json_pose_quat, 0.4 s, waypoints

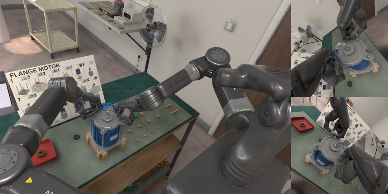R 434 -51 1044, 0 0 -100, 99 12 0, 7, tips 17 31 106, 18 60 108, 6 45 63, -11 43 57, -22 41 52. L 534 52 1044, 0 1 -100, -21 98 1, 6, tips 19 -31 106, 19 -60 108, 7 -45 63, -10 -43 56, -22 -42 51. Base. Camera -4 337 1664, 52 -59 -62, -64 -75 17
{"right": {"position": [0.434, -0.051, 1.044], "rotation": [0.001, 0.662, 0.749, -0.002], "gripper": 0.007, "thumb": [0.017, 0.031, 0.106], "index": [0.018, 0.060, 0.108], "middle": [0.006, 0.045, 0.063], "ring": [-0.011, 0.043, 0.057], "little": [-0.022, 0.041, 0.052]}, "left": {"position": [0.534, 0.052, 1.044], "rotation": [0.001, 0.105, -0.994, -0.005], "gripper": 0.006, "thumb": [0.019, -0.031, 0.106], "index": [0.019, -0.060, 0.108], "middle": [0.007, -0.045, 0.063], "ring": [-0.010, -0.043, 0.056], "little": [-0.022, -0.042, 0.051]}, "base": [0.000, 0.000, 0.000]}

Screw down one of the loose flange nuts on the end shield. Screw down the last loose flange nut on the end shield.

{"right": {"position": [0.435, -0.050, 1.044], "rotation": [0.001, 0.401, 0.916, -0.003], "gripper": 0.005, "thumb": [0.017, 0.033, 0.107], "index": [0.018, 0.062, 0.108], "middle": [0.006, 0.043, 0.070], "ring": [-0.011, 0.040, 0.064], "little": [-0.021, 0.039, 0.058]}, "left": {"rotation": [-0.001, 0.404, -0.915, 0.001], "gripper": 0.007, "thumb": [0.019, -0.032, 0.106], "index": [0.018, -0.062, 0.108], "middle": [0.007, -0.045, 0.069], "ring": [-0.010, -0.042, 0.059], "little": [-0.022, -0.041, 0.054]}, "base": [0.000, 0.000, -0.001]}
